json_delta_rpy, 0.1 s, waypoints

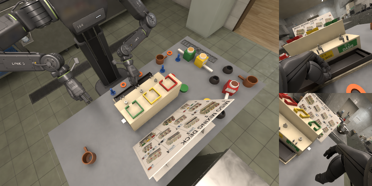R 451 -254 202, 0 0 -100, 100 0 0, 54, tips 13 6 105, 20 73 105, 5 73 105, -8 34 56, -18 33 50. L 450 0 45, 21 -33 -92, -98 -7 -20, 6, tips 13 -28 104, 20 -46 106, 5 -48 105, -9 -36 47, -18 -35 43. Base. Camera 878 -190 750, -43 23 -88, 62 78 -10

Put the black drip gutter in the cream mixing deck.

{"right": {"position": {"x": -0.3, "y": 0.8, "z": 0.3}, "rotation": {"roll": 0.0, "pitch": -0.1, "yaw": 0.0}, "thumb": {"thumb_x": 0.1, "thumb_y": -0.2, "thumb_z": 0.0}, "index": {"index_x": 0.0, "index_y": 0.2, "index_z": 0.0}, "middle": {"middle_x": 0.0, "middle_y": 0.4, "middle_z": 0.0}, "ring": {"ring_x": 0.0, "ring_y": 0.0, "ring_z": 0.1}, "little": {"little_x": 0.1, "little_y": 0.0, "little_z": -0.1}}, "left": {"position": {"x": 0.4, "y": 0.4, "z": 37.1}, "rotation": {"roll": 0.1, "pitch": 0.0, "yaw": -0.1}, "grip": 0.21, "thumb": {"thumb_x": -1.1, "thumb_y": 4.3, "thumb_z": 1.1}, "index": {"index_x": 0.0, "index_y": -8.2, "index_z": -0.8}, "middle": {"middle_x": 0.0, "middle_y": -5.7, "middle_z": 0.8}, "ring": {"ring_x": 0.0, "ring_y": 1.0, "ring_z": 3.5}, "little": {"little_x": 0.5, "little_y": 2.0, "little_z": 3.0}}, "base": {"forward": -1.0, "left": -0.4, "turn_left": 0.0}}
